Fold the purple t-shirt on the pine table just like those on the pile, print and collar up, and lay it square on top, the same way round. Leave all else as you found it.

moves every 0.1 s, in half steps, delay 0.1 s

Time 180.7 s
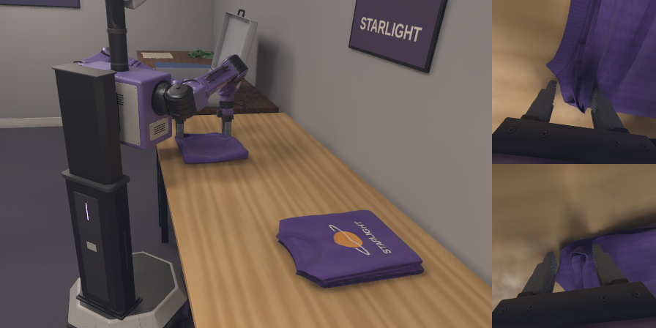C525 R486673702503599489528489405057e493579634 L432673686503599489528489405055e352590704

R502506496498500500497 L502506496
R502506496 L502506496498500498497
R502506496498500500497 L504506496
R501506494 L502506496498500500497
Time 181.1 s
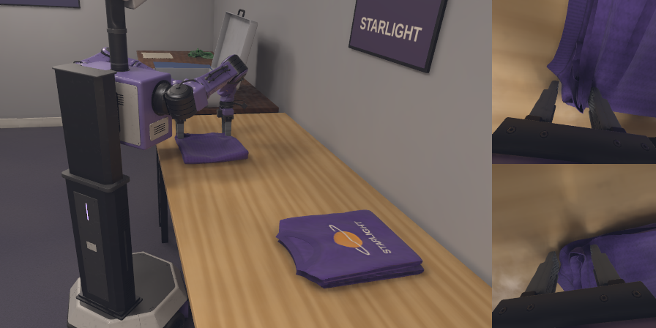C525 R486673701504599488528487405051e493579635 L432673685504599488528487405049e352590704

R501508494498500500497 L501504494498500500500
R503506494498500500500 L502504496498500500497
R502506496496500500497 L503506494
R502506496 L504506496498500500497
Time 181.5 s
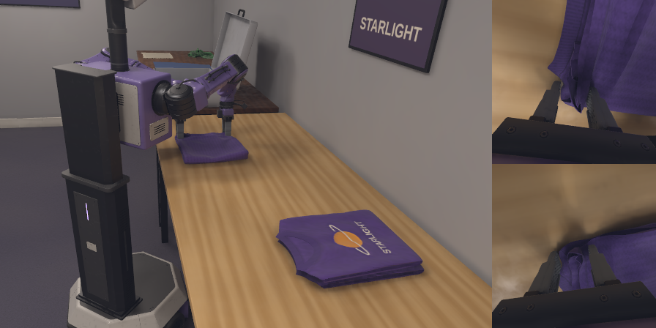C525 R487673700504599487528486405046e493579634 L432673685504599486528485405043e352591704

R502506496496500498497 L503506494496500498500
R501506494 L502506496496500498497
R502506496496500498497 L502506496496500498500
R502506496496500500500 L502506496496500500497
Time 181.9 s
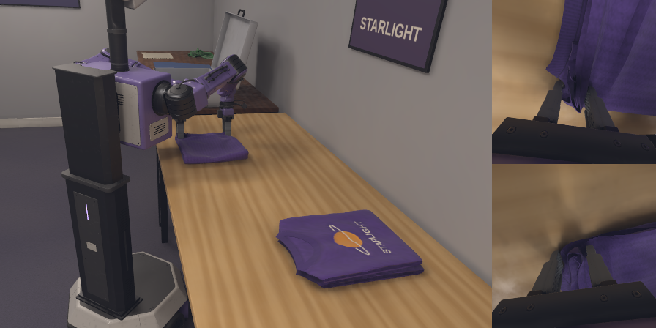C525 R487673700505599484528483405040e492579635 L433673684505599484528483405037e351591704

R502506496494500501497 L501506494496500500500
R501506494494500499500 L501506494494500499497
R503508494494500499497 L503506494494500499500
R503506494494500499500 L501506494494500499497
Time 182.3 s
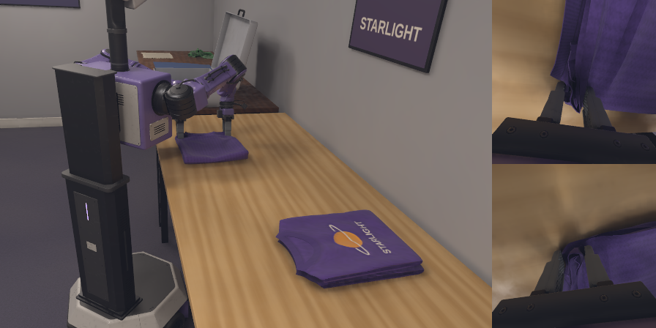C525 R487673699505598482528481406034e492579636 L433673683506598482528481406032e351592704

R503506494494500499497 L503506494494500499500
R503506494492500497500 L503504494492500497497
R501506494492500497497 L503506494490500497500
R503506494 L501506494492500499497
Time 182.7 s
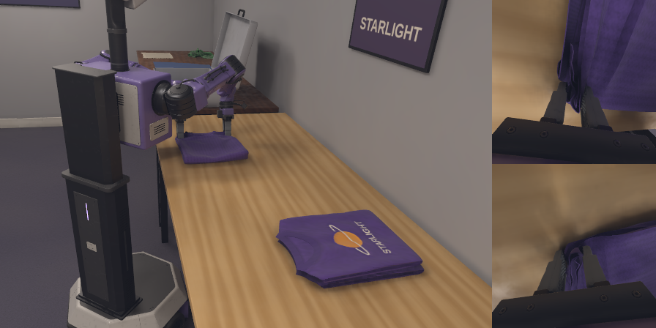C525 R487673698506597478527477407029e490580637 L433673682507597478528477407026e350593704

R503506494496500500497 L501506494
L501504494498500500497
R502506496498500500497
L502504498500502500497
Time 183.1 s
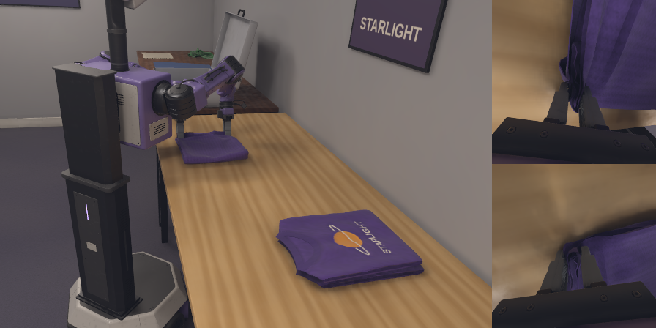C525 R488673697507596475527474407024e490580637 L433672682508596474527473408021e350594704

R500504498500500500497
L500504500500500500497
hold
L500506500500500500497
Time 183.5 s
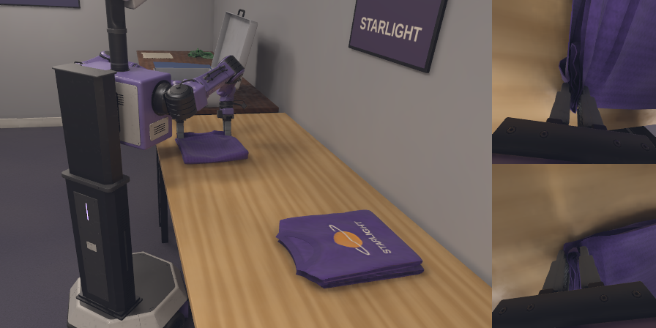C525 R488672697508596474527473408020e490580637 L433672681508596474527473408017e350594704

hold
hold
hold
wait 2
R500506500500500500492 L500506500500500502494
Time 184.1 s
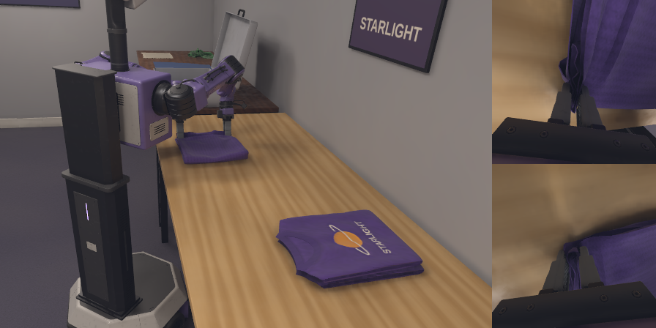C525 R488672697507596474527473408020e490580637 L433672681508596474527473408015e349594704

hold
R500506500500500500493 L500506500500500502496
hold
R502510502500500500495
